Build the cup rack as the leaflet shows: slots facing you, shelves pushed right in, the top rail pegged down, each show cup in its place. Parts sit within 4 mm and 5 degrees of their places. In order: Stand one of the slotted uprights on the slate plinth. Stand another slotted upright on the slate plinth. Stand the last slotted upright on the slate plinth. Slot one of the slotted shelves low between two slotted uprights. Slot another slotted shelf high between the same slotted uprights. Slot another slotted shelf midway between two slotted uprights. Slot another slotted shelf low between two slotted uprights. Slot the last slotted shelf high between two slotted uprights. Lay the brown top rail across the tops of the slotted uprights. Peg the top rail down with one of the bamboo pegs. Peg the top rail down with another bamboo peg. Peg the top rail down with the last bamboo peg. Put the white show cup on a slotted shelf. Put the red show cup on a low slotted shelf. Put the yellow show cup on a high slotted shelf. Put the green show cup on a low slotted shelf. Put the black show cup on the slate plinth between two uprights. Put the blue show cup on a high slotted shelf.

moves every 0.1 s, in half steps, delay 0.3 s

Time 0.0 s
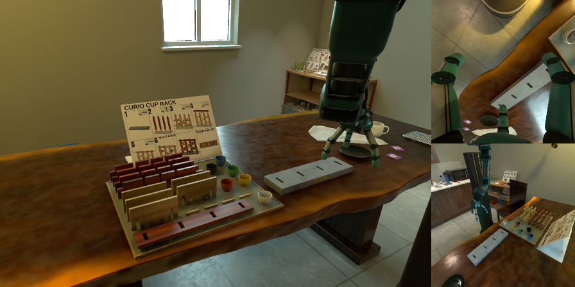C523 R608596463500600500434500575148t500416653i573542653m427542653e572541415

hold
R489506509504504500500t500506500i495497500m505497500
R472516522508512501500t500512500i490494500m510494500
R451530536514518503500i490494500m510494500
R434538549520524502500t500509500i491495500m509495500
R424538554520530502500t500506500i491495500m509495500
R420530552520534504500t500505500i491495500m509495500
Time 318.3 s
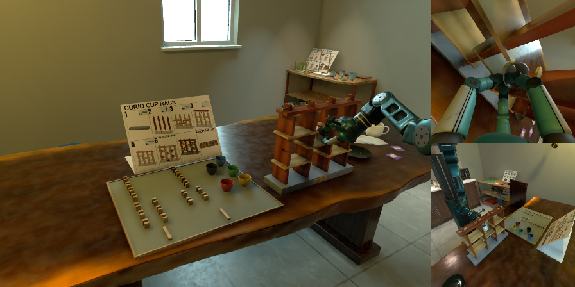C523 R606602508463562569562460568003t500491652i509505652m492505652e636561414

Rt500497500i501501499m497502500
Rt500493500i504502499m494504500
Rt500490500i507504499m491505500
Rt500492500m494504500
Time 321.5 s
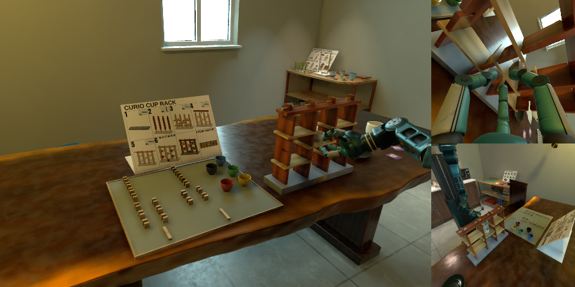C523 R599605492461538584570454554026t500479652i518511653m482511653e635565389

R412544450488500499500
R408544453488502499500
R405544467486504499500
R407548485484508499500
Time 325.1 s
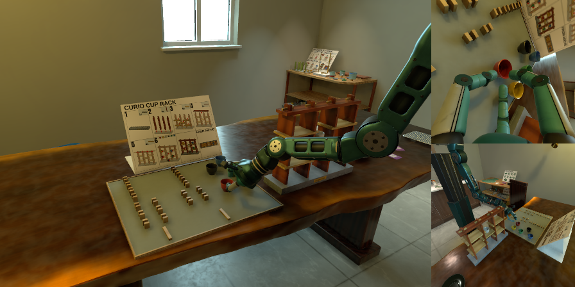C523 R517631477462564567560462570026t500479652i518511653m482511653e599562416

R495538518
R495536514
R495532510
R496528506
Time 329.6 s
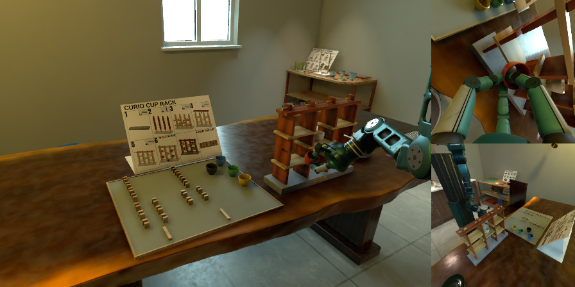C523 R589615481462562569562461568003t500491652i509505652m492505652e616563388

hold
hold
hold
hold
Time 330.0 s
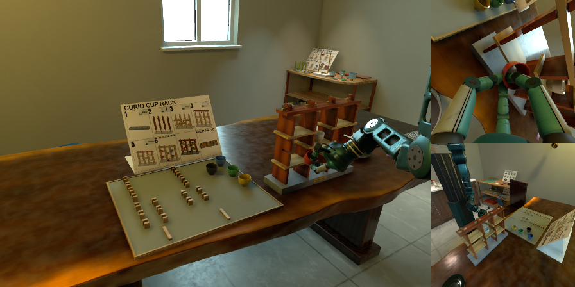C523 R589615481463561569562461568003t500491652i509505652m492505652e616563388

R493502515
R484504529
R481504538
R483504535
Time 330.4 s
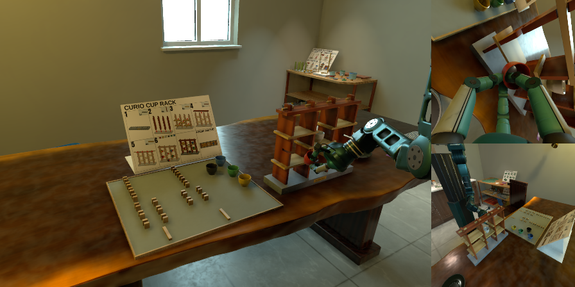C523 R589615481463562569562461568003t500491652i509505652m492505652e616564389

R484502531
R486500529
R486500525
R486500525
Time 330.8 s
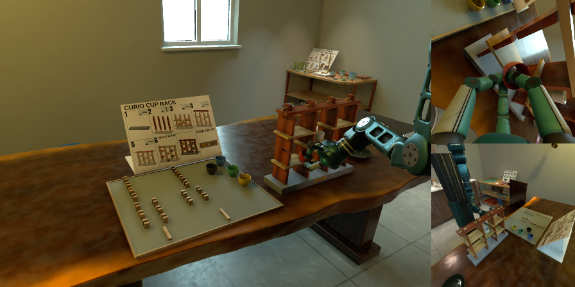C523 R585616489463562569562461568003t500491652i509505652m492505652e617565396

R488502521
R493504515t500501499i497498498m503499498
R496504506t500501500i499499500m501500500
Rt500499500i501500500m499500500
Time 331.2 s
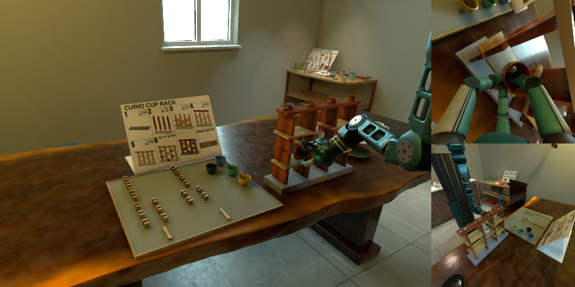C523 R582617494463561569562461568003t500491652i509505652m492505652e617565402

Rt500499500i501501500m499501500
Rt500498500i501501500m498501500
Rt500497500i501501499m497502500
Rt500493500i504502499m493504500
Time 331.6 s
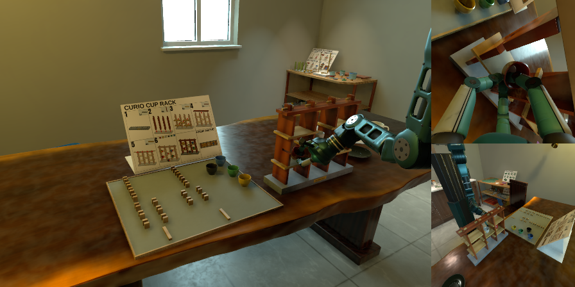C523 R581617496463562569562461568005t500490652i510506653m491505653e617565403

Rt500490500i507504499m491505500
Rt500493500i507504499m493504500
Ri504502500m497502500
Ri501500500
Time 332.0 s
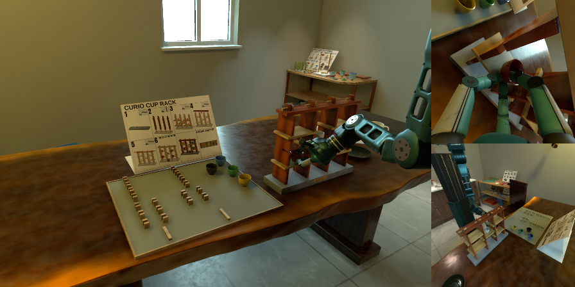C523 R581617496463562569562461568013t500485652i513508652m487507652e617565403

R502498498504500502500
R502496496510500505500
R502496496519500509500
R502496496523500512500
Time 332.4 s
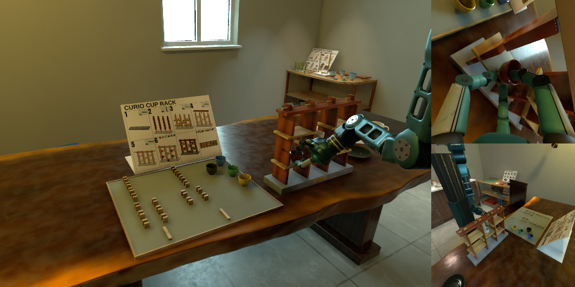C523 R581617496462561570562460568024t500480652i518511652m482510652e617565402

R502498496523500514500
R502500498523500512500
R500500502519500511500
R498500504515500507500
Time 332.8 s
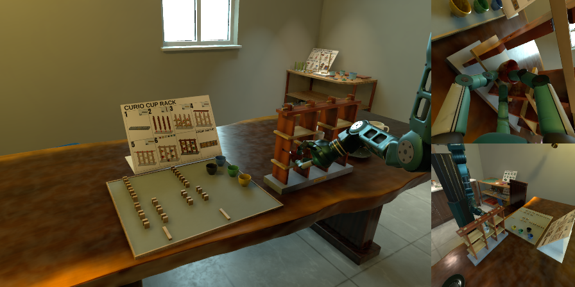C523 R581616495458548577565456562024t500480652i518510652m482510652e617565397

R497500508508500503500
R495500508504500502500
R495500510502500502500t500502500i498499500m503498499
R495502510502500502500t500503499i496498499m505497498
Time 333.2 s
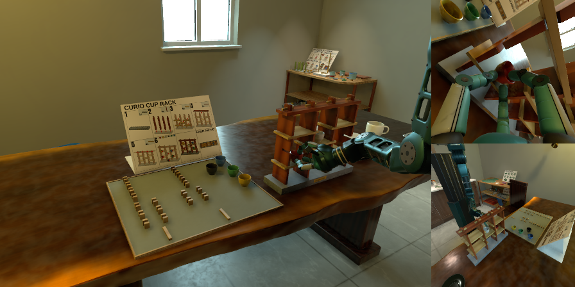C523 R581616496455535582568453557024t500480652i518510652m482510652e617565396

R496500506t500500501i500500501m500500501
Rt500502499i498499499m502499499
Rt500502499i497498499m502499499
Rt500499500i501501500m498501500
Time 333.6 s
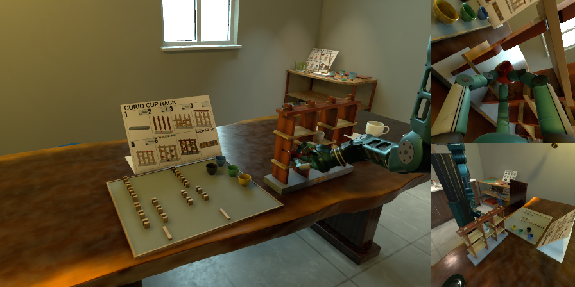C523 R580616498455533583568453556019t500482652i516509652m485509651e617565398

Ri502501501
hold
hold
R505496488
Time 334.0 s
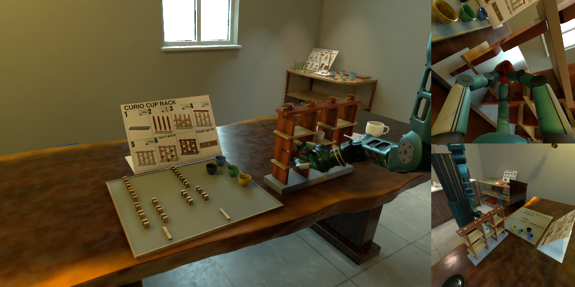C523 R580615498455533583568453556019t500482652i515509652m485509651e617565398

R512492475
R517492459
R516496449498498502500t500498500i502501500m499501500
R492508446492490507500
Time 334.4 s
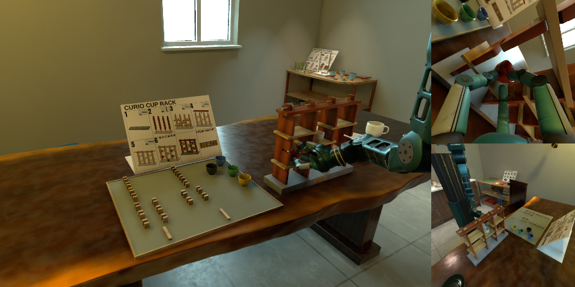C523 R581615496455533583568453556023t500480652i517510652m483510652e617564395

R464518453485484511500
R443524458477480514500
R433528463473480512500
R424532472473482508500
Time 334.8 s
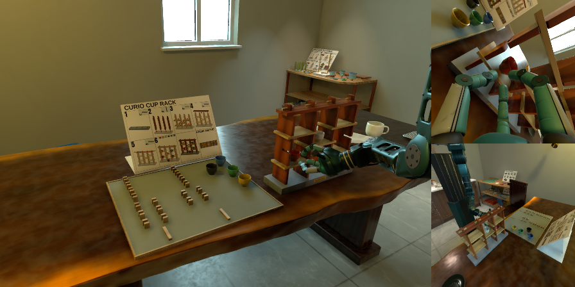C523 R581615485450535579567457561025t500479652i518511652m482510652e616564389

R414532482472486502500
R408532503475492492500
R407530521481500483500
R411524537490508477500
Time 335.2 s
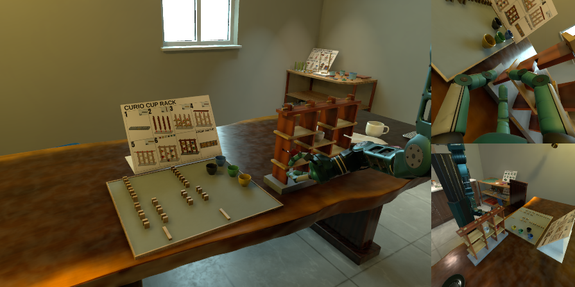C523 R565622478438545564561475576026t500478652i519511652m482510652e618564396

R417520542500512472500
R428512535504514472500
R440508525506514475500
R457504513507510481500
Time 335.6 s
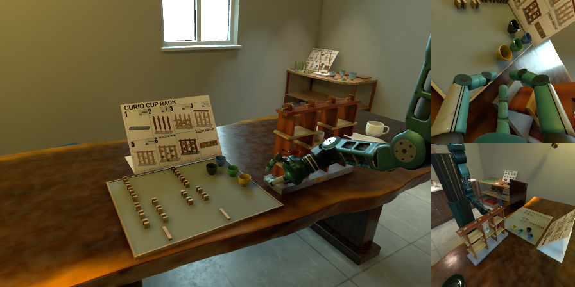C523 R546629483446559560559476577026t500478652i519511652m482510652e614564409

R470502506505508488500
R486502503
hold
hold
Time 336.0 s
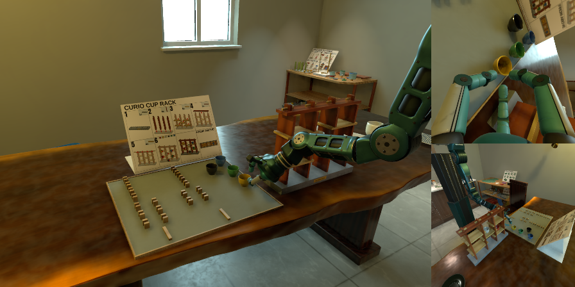C523 R535631487462564567561463570026t500478652i519511652m482510652e607563414

hold
hold
hold
hold
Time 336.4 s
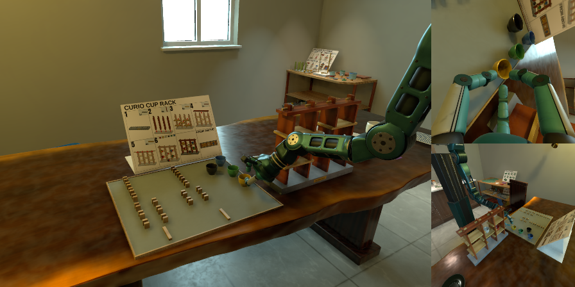C523 R534631488464564567561462569026t500478652i519511652m482510652e607563415

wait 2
R498516504502500500500
R497534510
R497536510
R497530510
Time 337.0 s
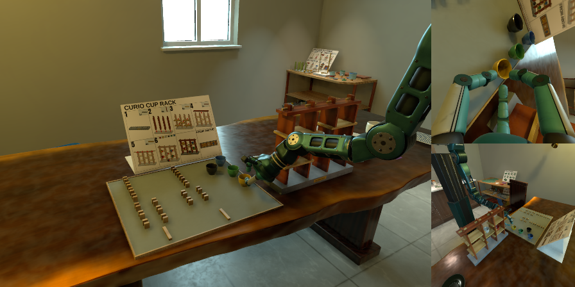C523 R534632488464564568561461569026t500478652i519511652m482510652e606563415

R496528506
R496526506
R498516504
hold
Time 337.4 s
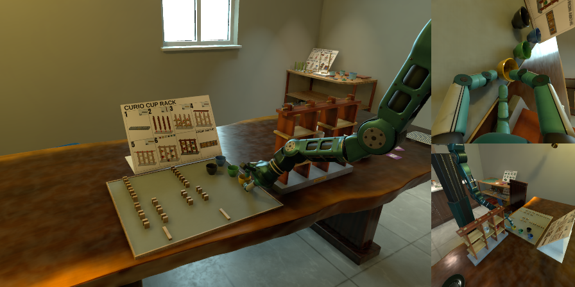C523 R533639490464564568561461569026t500478652i519511652m482510652e602562420

hold
Rt500502500i498499500m501499500
Rt500504500i496498500m503498500
hold
Rt500504500i496498500m503498500
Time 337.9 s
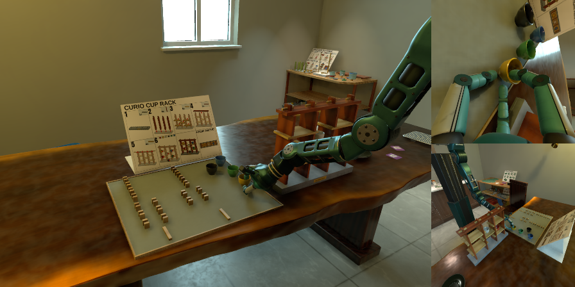C523 R533641491464564568561461569026t500479652i518511652m482510652e600561422

Rt500504500i496498500m503498500
Rt500504500i496497500m503498500
Rt500504500i495497500m503498500
Rt500504501i495497500m504498501
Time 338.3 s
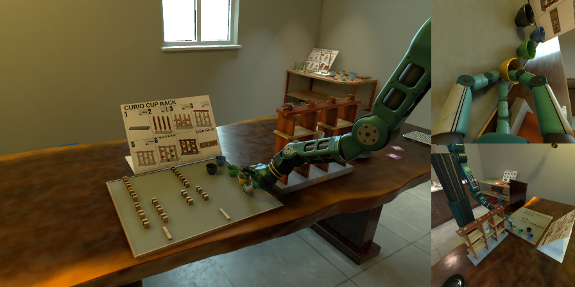C523 R533641491464564568561461569017t500484652i514508653m485508652e600561422

Rt500504500i495497499m504498500
Rt500499500i499499499m504498500
Rt500503498i495497497m504498497
Rt500504498i495497497m504498497
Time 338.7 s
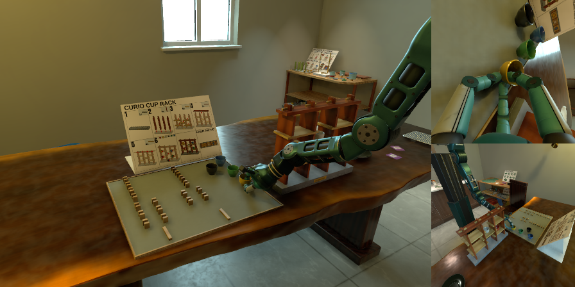C523 R533641491464564568561461569008t500488653i510506653m489507653e600561422

R500496500
R498482500i495497498
R498466500500498500500m502499499
R502450498
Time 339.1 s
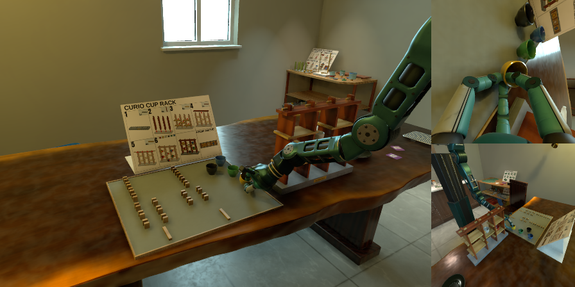C523 R533641491464564568561461569004t500490652i509505652m491505651e601561422

R508442497496498502500
R519444491489492511500
R533452483483486519500
R544456475482482523500
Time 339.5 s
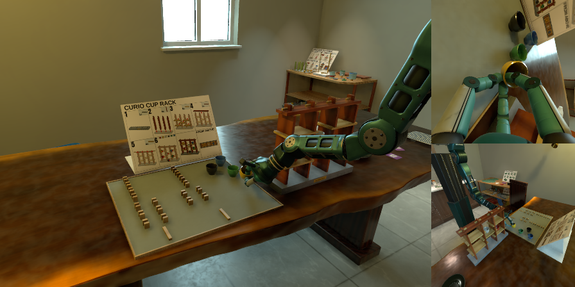C523 R533632490463565567560462570004t500490652i509505652m491505651e605563417

R554458466482480523500
R565458455484480523500
R572454448488484523500
R574452446492486521500
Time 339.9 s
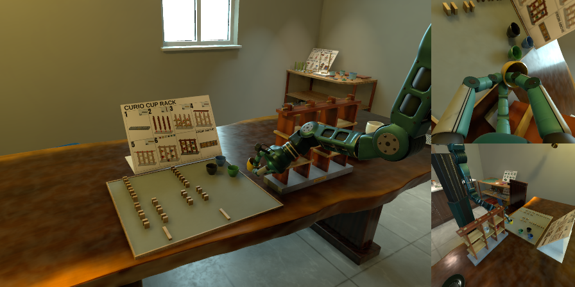C523 R542622485445566552555481581004t500490652i509505652m491505651e613564412

R576452448495490518500
R577448454501494512500
R578444464506500506500
R579440480512506499500i496496497
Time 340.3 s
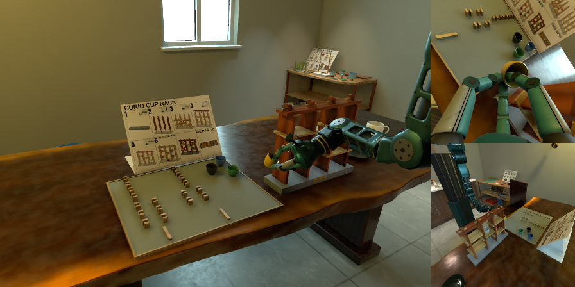C523 R558611473431559541548495588004t500490652i509505652m491505651e618565401

R578440494517512491500
R571444507521518484500
R561450517523520480500
R554456526523522480500
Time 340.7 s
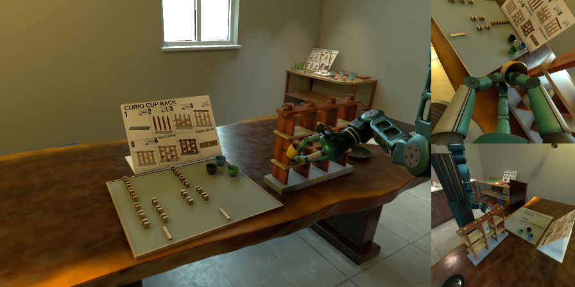C523 R575598468433556548551488585004t500490652i508505652m491505651e616564390

R546460529521524480500
R536466531517522483500i496496498m501499500
R524474532515518485500i496496498
R507488536509510491500i496496498
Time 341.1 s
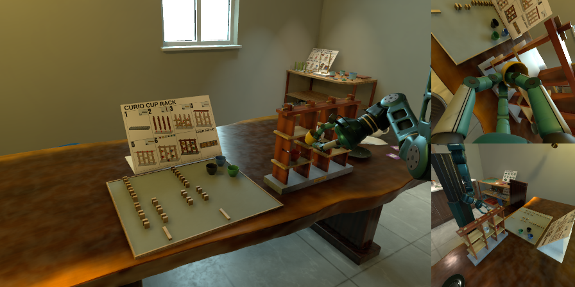C523 R587588473450556566560467573004t500490652i508505652m491505651e613563384

R490498533504504496500i496496497
R490502523i496496497
Ri496496497
Ri496496498
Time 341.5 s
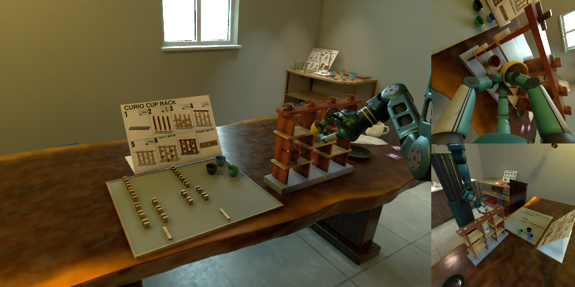C523 R590585480460554574563458565004t500490652i508505652m491505652e615563386

Ri496496498
Ri496496498
Ri496496497
Ri496496497
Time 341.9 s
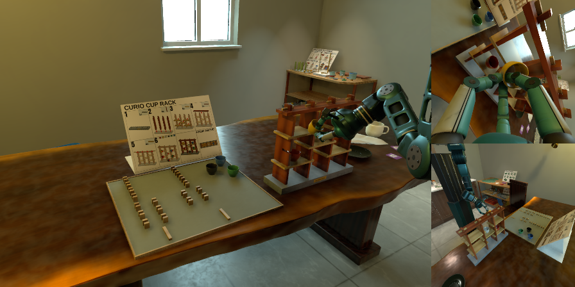C523 R589585482460554574563458565004t500490652i508505652m491505652e615563387

Ri496496497
Ri496496498
Ri496496498
Ri496496498
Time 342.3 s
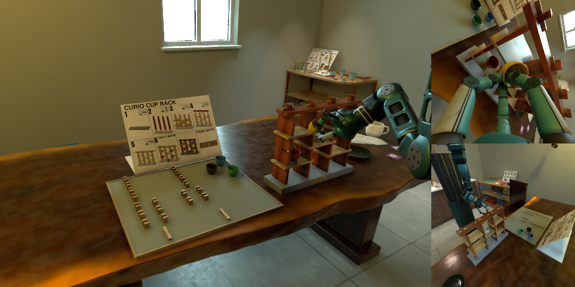C523 R589585482460554574563458565004t500490652i508505652m491505652e615563387

Ri496496497
R498500502t500503498i496496497
R491502515i496496497
R484502527i496496498
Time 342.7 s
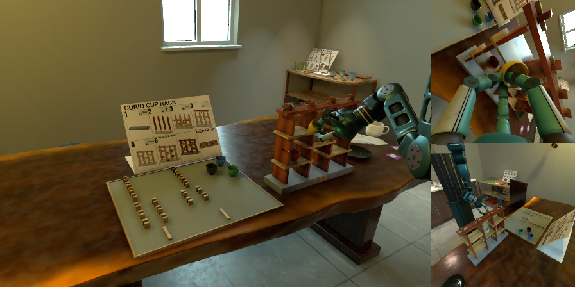C523 R589585481460554574563458565004t500490652i508505652m491505652e615563387

R480502534i496496498
R482502531i496496497
R484500529500500502500t500502499i496496497
R486500527i496496497
